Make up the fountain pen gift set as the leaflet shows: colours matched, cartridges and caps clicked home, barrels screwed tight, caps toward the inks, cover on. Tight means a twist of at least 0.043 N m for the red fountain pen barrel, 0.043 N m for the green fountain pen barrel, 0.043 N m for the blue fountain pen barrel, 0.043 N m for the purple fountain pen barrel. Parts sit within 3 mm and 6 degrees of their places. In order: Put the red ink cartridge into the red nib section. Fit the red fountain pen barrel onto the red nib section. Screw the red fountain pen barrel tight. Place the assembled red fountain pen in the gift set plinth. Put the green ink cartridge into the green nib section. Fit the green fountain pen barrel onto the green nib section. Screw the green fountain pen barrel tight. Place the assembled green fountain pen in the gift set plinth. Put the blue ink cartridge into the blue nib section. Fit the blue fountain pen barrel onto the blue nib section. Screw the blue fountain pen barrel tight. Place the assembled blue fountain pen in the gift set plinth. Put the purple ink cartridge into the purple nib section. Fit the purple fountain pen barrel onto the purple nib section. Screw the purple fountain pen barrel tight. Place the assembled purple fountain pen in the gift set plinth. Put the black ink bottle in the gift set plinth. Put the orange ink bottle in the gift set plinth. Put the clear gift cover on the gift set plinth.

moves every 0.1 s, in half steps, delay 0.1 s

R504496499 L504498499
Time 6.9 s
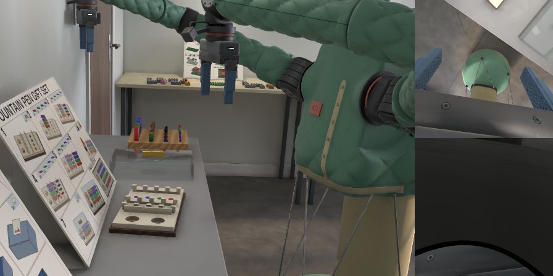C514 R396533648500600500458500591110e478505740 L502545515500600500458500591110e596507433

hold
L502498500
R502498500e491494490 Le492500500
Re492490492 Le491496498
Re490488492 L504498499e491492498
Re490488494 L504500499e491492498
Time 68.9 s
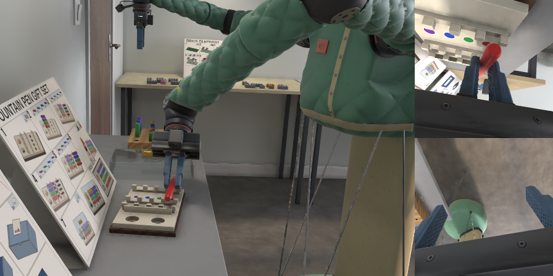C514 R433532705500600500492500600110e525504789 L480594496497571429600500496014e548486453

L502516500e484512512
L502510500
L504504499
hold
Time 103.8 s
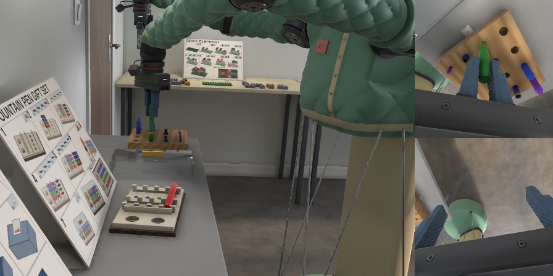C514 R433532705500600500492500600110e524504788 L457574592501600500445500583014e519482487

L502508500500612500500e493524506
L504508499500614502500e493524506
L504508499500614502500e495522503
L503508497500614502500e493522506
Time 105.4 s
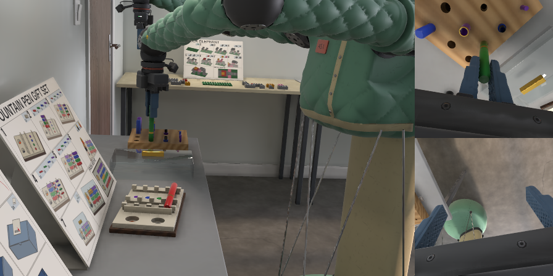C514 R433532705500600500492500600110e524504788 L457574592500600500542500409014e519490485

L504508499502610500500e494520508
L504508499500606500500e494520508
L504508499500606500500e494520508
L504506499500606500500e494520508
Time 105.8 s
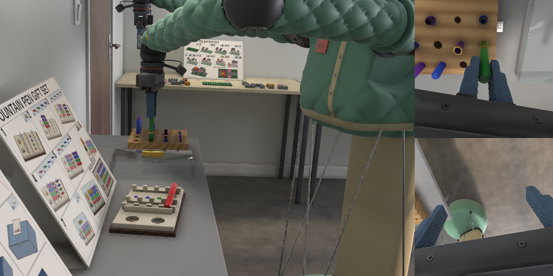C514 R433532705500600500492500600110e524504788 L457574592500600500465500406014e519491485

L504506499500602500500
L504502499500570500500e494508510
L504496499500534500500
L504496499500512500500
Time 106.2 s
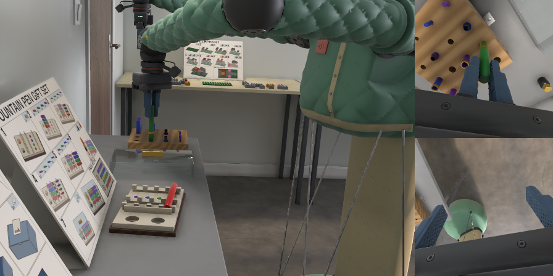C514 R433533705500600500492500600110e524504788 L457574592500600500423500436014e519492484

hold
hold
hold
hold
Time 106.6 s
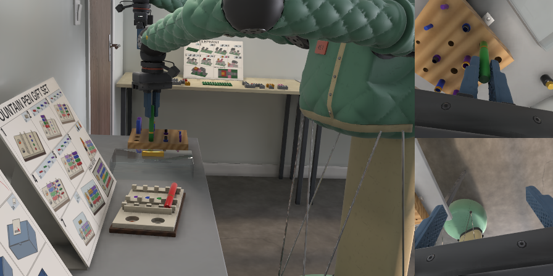C514 R433532705500600500492500600110e524505788 L457574592500600500422500438014e519491484

L504496499500498500510
L502494500500492500507
L502494500500466500500
L502496500500438500500
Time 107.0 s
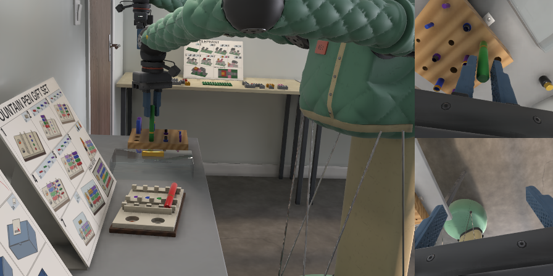C514 R433532705500600500492500600110e524505788 L457574592500600500425500433021e519491484

L504498499500414500500e493500512
L504498499500398500500
L502496500500388500500
L502498500500388500500e493500512
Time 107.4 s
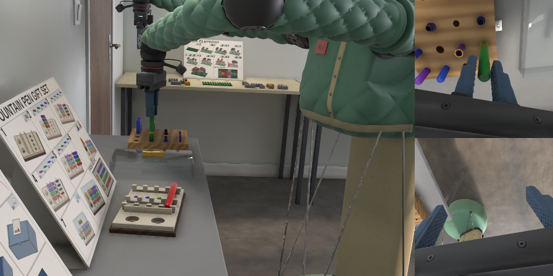C514 R433532705500600500492500600110e524505788 L457574592500600500483500401021e519490485

L501498498500388500500
L504498499498390500500e493496512
L504498499500390500500
L502496500500390500500e493498512
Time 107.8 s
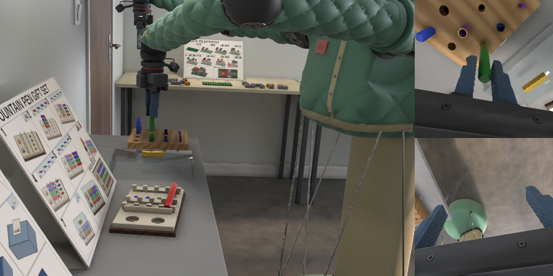C514 R433532705500600500492500600110e524504788 L457574592500600500570500428021e519489485

L501498498500388500500
L502496500500390500500e493498512
L504498499500388500500
L504496499500390500500e493498512
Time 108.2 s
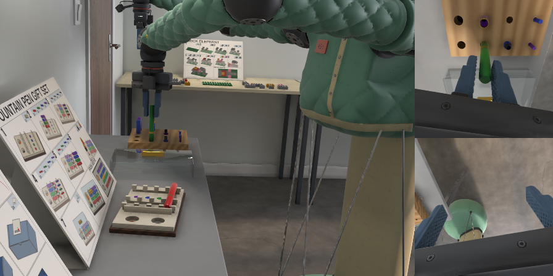C514 R433532705500600500492500600110e524504789 L457574592500600500600500505021e519487486

L504498499500390500500
L502498500500388500500e493494514
L502498500500388500500
L502496500500388500500
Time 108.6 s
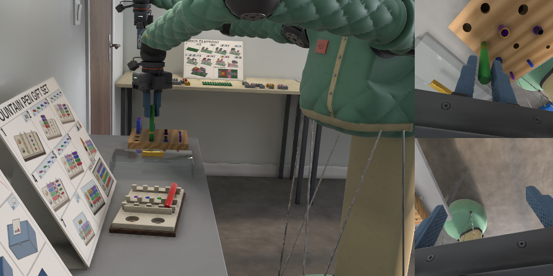C514 R433532705500600500492500600110e524505788 L457574592500600500564500576021e519484487

L504496499500388500500e493496512
L503498497500388500500
L502496500500388500500e493492514
L504500499500388500500
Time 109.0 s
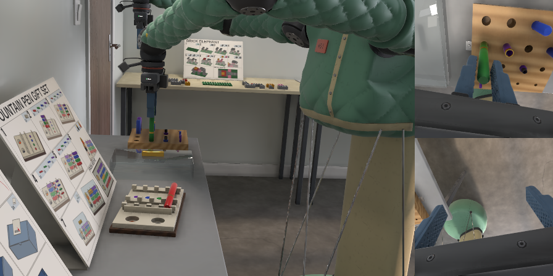C514 R433532705500600500492500600110e525504789 L457574592501600500486500599021e519482487

L502496500500390500500e493492514
L502498500500388500500
L502496500500390500500e493492514
L504498499500390500500
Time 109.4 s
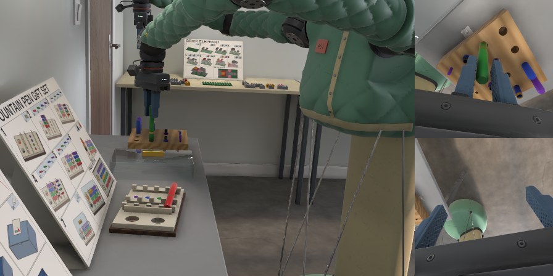C514 R433532705500600500492500600110e525504789 L457574592501600500417501556021e518478489

L504496499500392502500e494488516
L504498499500402502500
L502496500500418500500
L502498500500450500500
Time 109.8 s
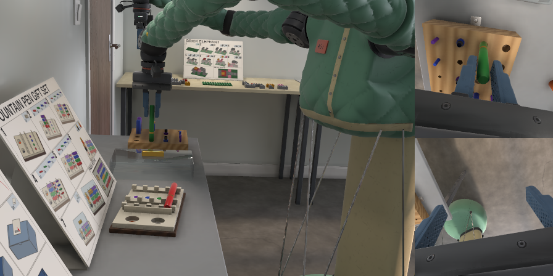C514 R433532705500600500492500600110e524504789 L457574592500600500401500487021e519475490

L502498500500480500500
hold
hold
L504496499500502500479
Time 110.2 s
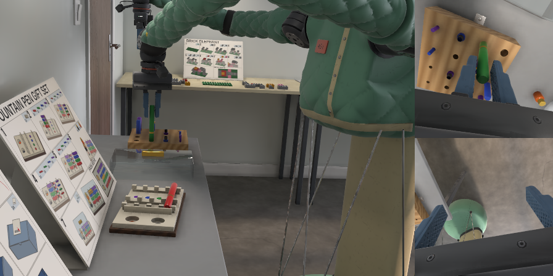C514 R433532705500600500492500600110e524504789 L457574592500600500402500478021e518475490

hold
hold
hold
hold
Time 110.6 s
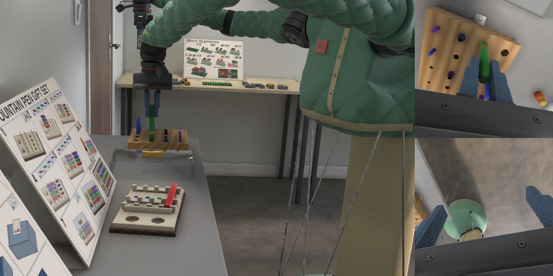C514 R433532705500600500492500600110e524504789 L457574592500600500402500479014e518475490

L502500500
L502504500
L503510497500512500500
L503514497500530500500e490518511
L501516498500556500500e491524506
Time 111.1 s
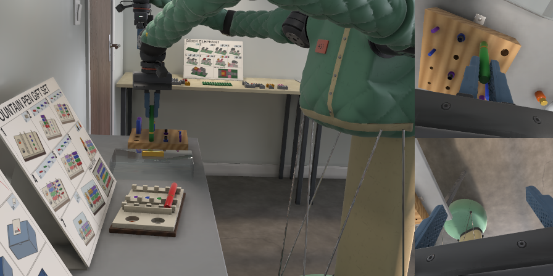C514 R433532705500600500492500600110e524504789 L457574592500600500401500485014e518475490

L502516500500584500500e491528506
L503516497500598500500e492534502
L503516497500602500500e492534502
L503516497500602502500e492534502
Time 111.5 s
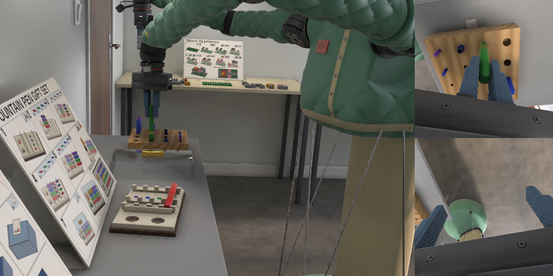C514 R433532705500600500492500600110e524504788 L457574592501600500411501545014e518479489

L504516499500604502500e493530504
L504516499500606502500e493530504
L503516497500606500500e493530504
L503516497500604500500e493526506
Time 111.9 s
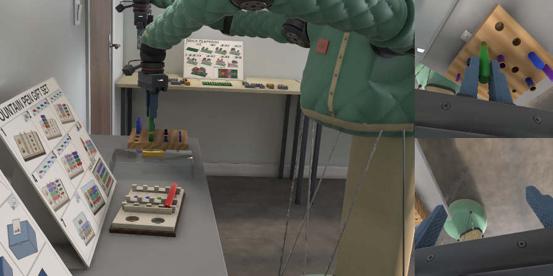C514 R433532705500600500492500600110e524504788 L457575592501600500468500595014e518482488

L503516497500602502500e493526506
L504516499500602502500e493530504
L504516499500604500500e491532506
L503516497500604500500e493526506
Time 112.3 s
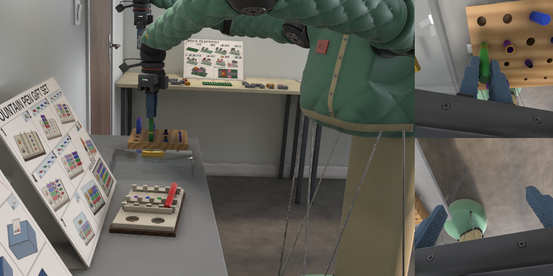C514 R433532705500600500492500600110e524504788 L457575592500600500534500594014e518483487

L503516497500602500500e495528503
L503516497500586500500e493526506
L503516497500562500500e494518508
L504516499500536500500e494516508
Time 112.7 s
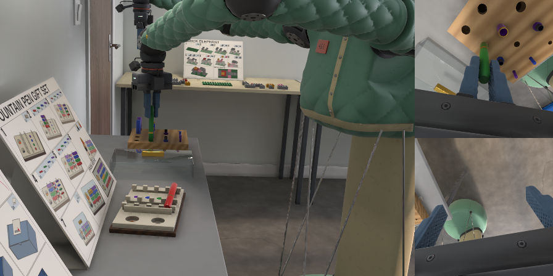C514 R433532705500600500492500600110e524504788 L457575592500600500589500545014e518485487

hold
L503516497500504500500
L503516497
hold
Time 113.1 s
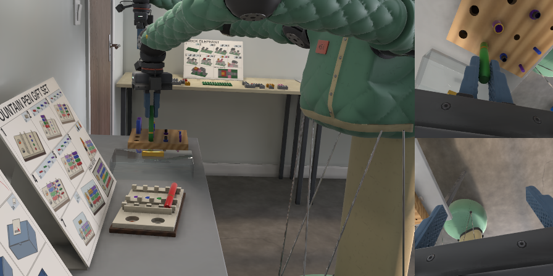C514 R433532705500600500492500600110e524504788 L457575592500600500594500535014e518486487

hold
L503516497500506500500
L503516497500514500500
L504516499500526502500
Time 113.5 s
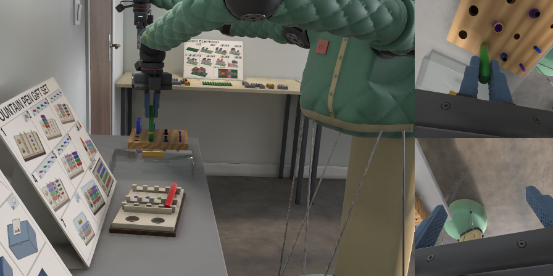C514 R433532705500600500492500600110e524504788 L457575592501600500595500531014e518486487

L502498500500496500500
hold
L502500500500492500500
L504498499
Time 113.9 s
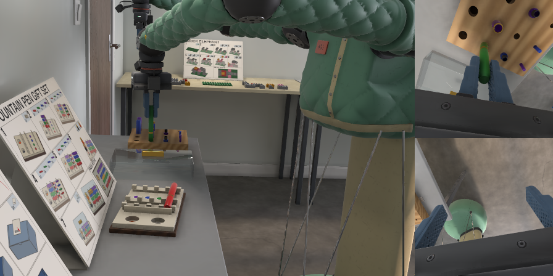C514 R433532705500600500492500600110e524504788 L457574592501600500595499532014e518486487

hold
hold
hold
L501498498500500500514
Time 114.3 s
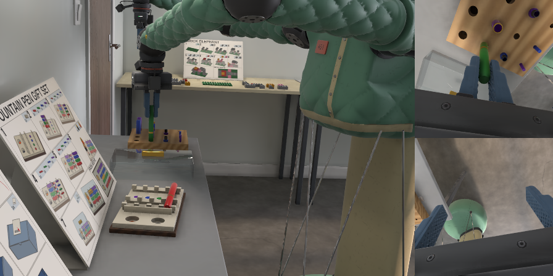C514 R433532705500600500492500600110e524505788 L457574592501600500595499533014e518486487

hold
hold
L504498499
L504498499505502503500
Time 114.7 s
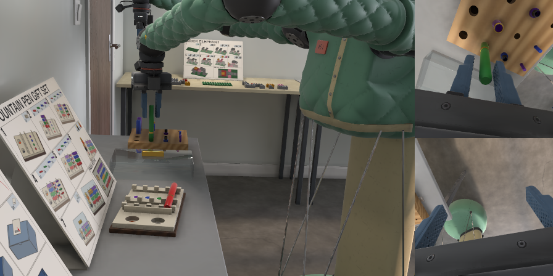C514 R433532705500600500492500600110e524505788 L457575592501600500595499533028e518486486

L504500499512506505500
L502504500525512509500e518538465
L502510501542520511500
L504512499552524512500
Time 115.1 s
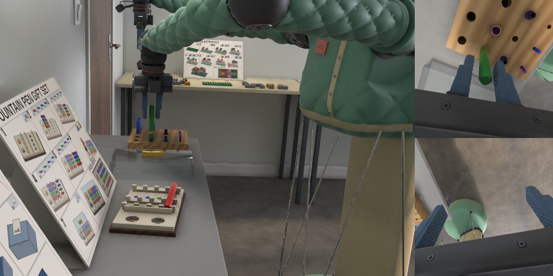C514 R433532705500600500492500600110e524505788 L457575592497599513596500526028e521490481

L504514499558528511500
L502512501560528508500e558634441
L503512503559526505500e552636461
L502510501550522502500e542622480
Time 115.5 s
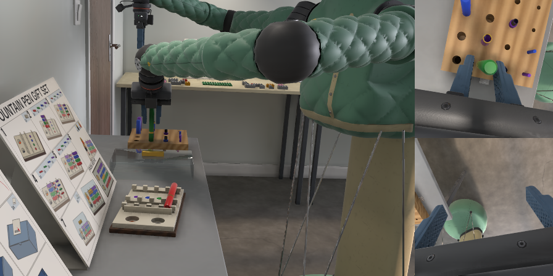C514 R433532705500600500492500600110e525504789 L457579593499582557600499504028e536519463

L502506501537516501500e529594493
L502500501521508501500
hold
hold
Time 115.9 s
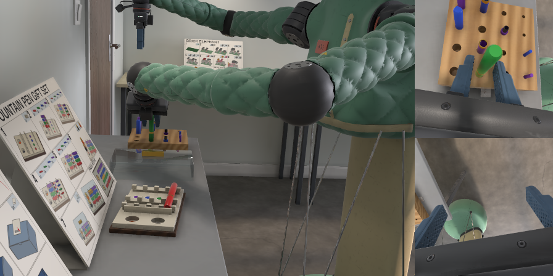C514 R433532705500600500492500600110e525505789 L457580593503571571600500496028e541531461

hold
hold
L501498498500500500472
hold
L504496499
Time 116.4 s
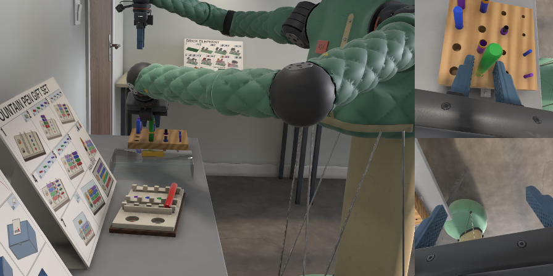C514 R433532705500600500492500600110e524505788 L457580593503571571600500496015e541531461

hold
hold
hold
L502494500
L502486500
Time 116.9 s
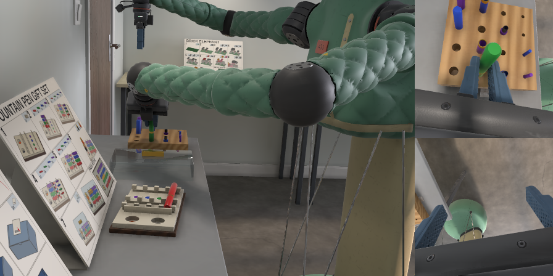C514 R433532705500600500492500600110e525505789 L457580593503571571600500496014e542531461

L502468500
L502444500
L503428497498502500500e490466500
L506420490496502501500e489452498
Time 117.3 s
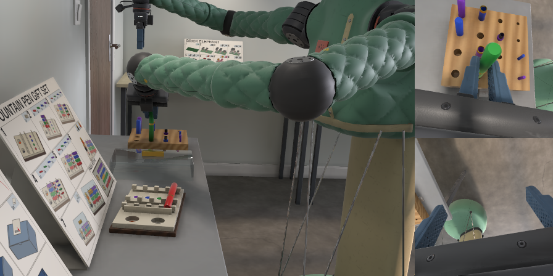C514 R433532705500600500492500600110e525505789 L457570593503571570600500496014e541526460

L507432470486500501500
L513458441469500501500
L517486416455500500500e500408490
L519506397445500501500e502402491
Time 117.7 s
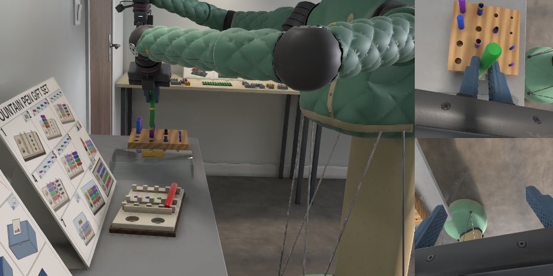C514 R433532705500600500492500600110e525505789 L459561581502584554600500496014e542509456

L521516390439500502500e501408498
L521520388437500503500e500416502
L520520384437500503500e495422512
L520518386439502502500e492430516
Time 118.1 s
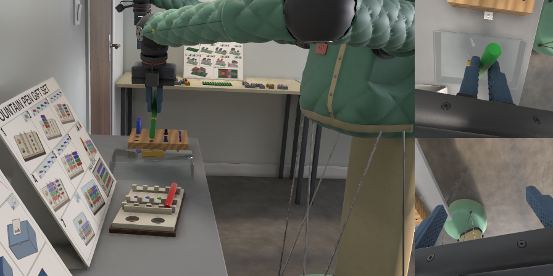C514 R433532705500600500492500600110e525505789 L463565558500599513600500496014e544490455

L520518384437502503500e490440519
L522518386437500503500e489444521
L522518386437500503500
L522516386437500503500
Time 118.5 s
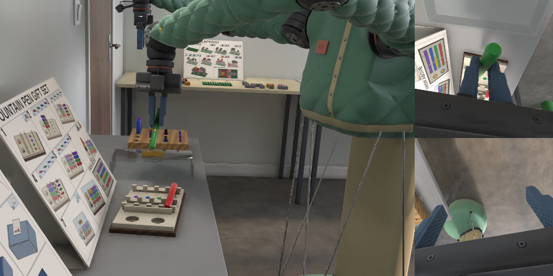C514 R433532705500600500492500600110e524505789 L467569533498595468600500495014e544477457

L521520388439500502500e478472528
L518522395445500503500e476482528
L519532405455500502500e482496519
L516544422473500500500e487520507
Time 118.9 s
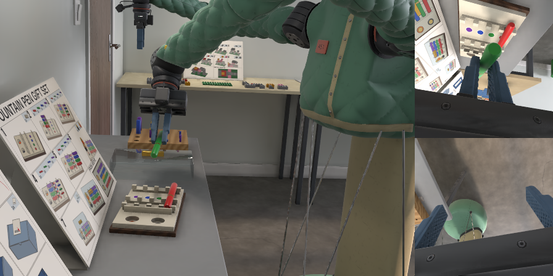C514 R433532705500600500492500600110e524505788 L471575511497575434600500495014e542472461

L513554435485500499500e495532495
L511560444e500536490
L511550458
L508534473
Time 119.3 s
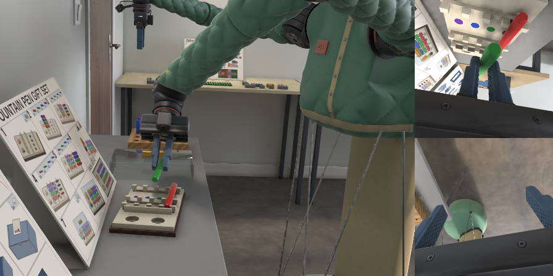C514 R433532705500600500492500600110e524505789 L472586499497571429600500496014e543476459

L505516486
hold
L504500499
hold
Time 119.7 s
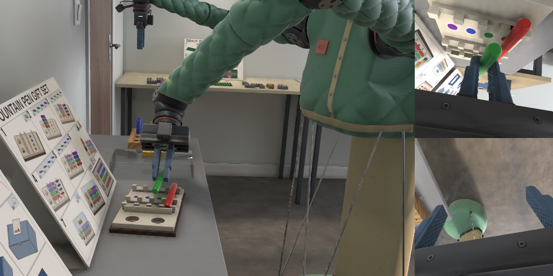C514 R433532705500600500492500600110e525505789 L473589497497571429600500495014e544479457

hold
hold
L501500498
L501504498
L501510498
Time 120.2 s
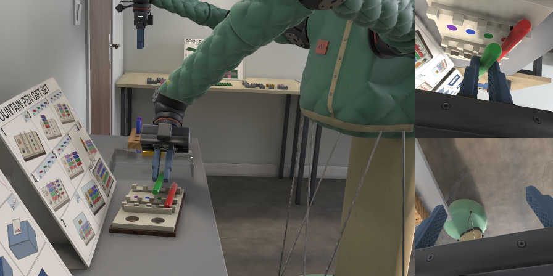C514 R433532705500600500492500600110e525505789 L473590497497571430600500495014e544479457

L501516498
L501522498
L501524498
L501520498
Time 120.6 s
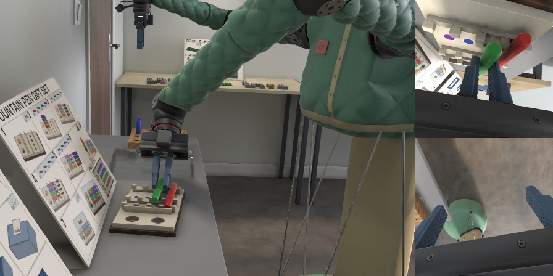C514 R433532705500600500492500600110e525505789 L473595496497571429600500495014e543483457

L504516499
L504510501
L502504500
L502500500500500502500
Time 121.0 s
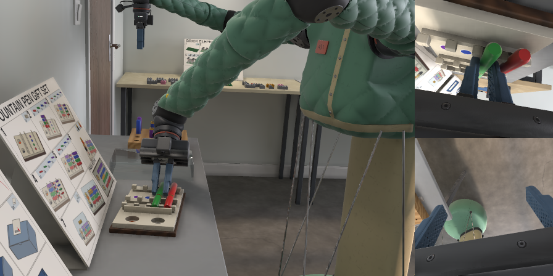C514 R433532705500600500492500600110e525505789 L473598496497571429600500495014e542485457

hold
hold
L502498500
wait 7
L502498500500500500510
L502498500500500500503
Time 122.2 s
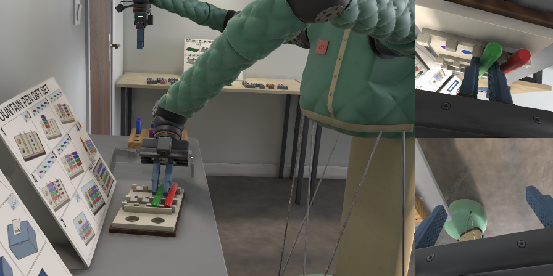C514 R433532705500600500492500600110e525505789 L473598496496571429600500495014e543485457

hold
L502494500
L502490500
L502478500508500500500
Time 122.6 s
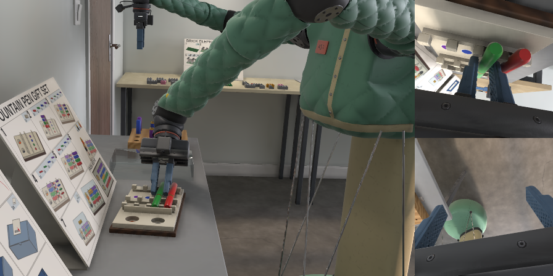C514 R433532705500600500492500600110e525505789 L473597496497571429600500495017e542484457

L504462499520500499500
L504448499539500499500
L504440501561500498500
L504436507571494497500e597504432
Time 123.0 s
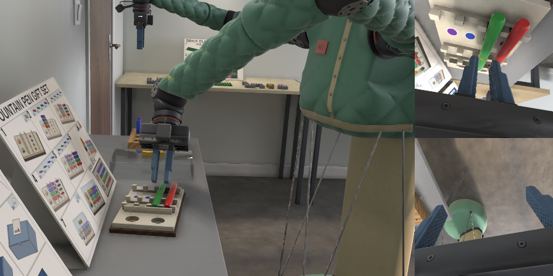C514 R433532705500600500492500600110e525505789 L473587497498588452600500495017e557481446

L503438520570484500500e582516446
L501452549554466504500e537522475
L504468577534442504500e492520502
L506478601517424504500e460508522
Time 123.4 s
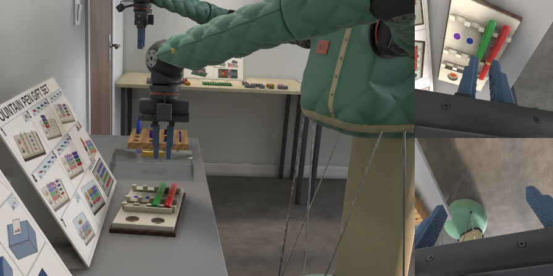C514 R433532705500600500492500600110e525505789 L473577507502599489598501521017e568483439

L507486614509414502500e442500534
L508490611504412501500e439502537
L511490615502410501500e433502545
L510490611503410503500e433498549
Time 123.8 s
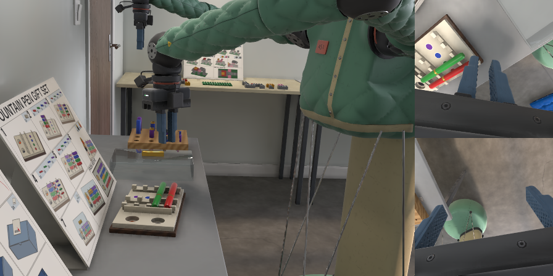C514 R433532705500600500492500600110e525505789 L474575528505600495570500571017e560483444

L508490609503412503500e437498548
L508488611503412503500e436498552
L508488613500412502500e432496559
L508490613500412502500e431498564
